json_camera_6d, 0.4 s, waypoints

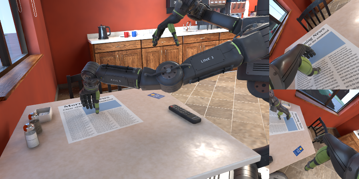R 152 -225 958, 7 94 33, -89 -9 45, 96, tips 15 -12 123, 21 106 124, 4 106 125, -13 107 122, -28 104 102. L -183 87 904, 7 94 33, 44 27 -86, 50, tips 15 -14 124, 21 -79 125, 4 -80 125, -12 -80 122, -27 -82 109. Camera 393, -6 -94 -33
{"right": {"position": [0.152, -0.225, 0.958], "rotation": [-0.454, 0.321, -0.831, -0.889, -0.095, 0.449], "gripper": 0.096, "thumb": [0.015, -0.012, 0.123], "index": [0.021, 0.106, 0.124], "middle": [0.004, 0.106, 0.125], "ring": [-0.013, 0.107, 0.122], "little": [-0.028, 0.104, 0.102]}, "left": {"position": [-0.183, 0.087, 0.904], "rotation": [0.897, -0.200, 0.393, 0.436, 0.268, -0.859], "gripper": 0.050, "thumb": [0.015, -0.014, 0.124], "index": [0.021, -0.079, 0.125], "middle": [0.004, -0.080, 0.125], "ring": [-0.012, -0.080, 0.122], "little": [-0.027, -0.082, 0.109]}}

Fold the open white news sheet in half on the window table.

{"right": {"position": [0.152, -0.225, 0.958], "rotation": [-0.454, 0.320, -0.832, -0.889, -0.096, 0.448], "gripper": 0.096, "thumb": [0.015, -0.012, 0.123], "index": [0.021, 0.106, 0.124], "middle": [0.004, 0.106, 0.125], "ring": [-0.013, 0.107, 0.122], "little": [-0.028, 0.104, 0.102]}, "left": {"position": [-0.182, 0.097, 0.908], "rotation": [0.897, -0.200, 0.394, 0.437, 0.269, -0.858], "gripper": 0.050, "thumb": [0.015, -0.014, 0.124], "index": [0.021, -0.079, 0.125], "middle": [0.004, -0.080, 0.125], "ring": [-0.012, -0.080, 0.121], "little": [-0.027, -0.082, 0.109]}}
